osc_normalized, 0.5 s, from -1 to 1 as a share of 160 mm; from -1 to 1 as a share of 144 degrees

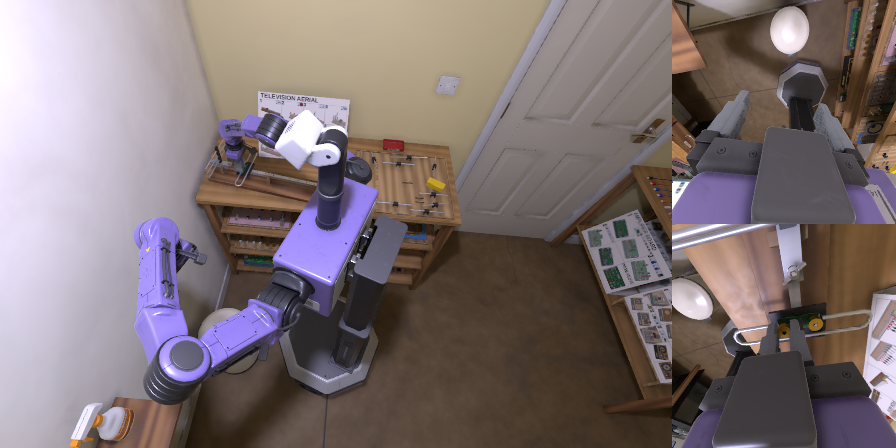R 610 -322 107, 0 0 -100, 20 -98 0, 18. L 380 251 323, 0 0 -100, 0 -100 0, 94. Base. Camera -140 479 1233, 18 -53 -83, -91 -41 6

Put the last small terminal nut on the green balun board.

[0.001, 0.000, -0.015, 0.000, 0.000, 0.000, 1.00, 0.000, 0.000, 0.000, 0.000, 0.000, 0.000, -1.00, 0.000, 0.000, 0.000]
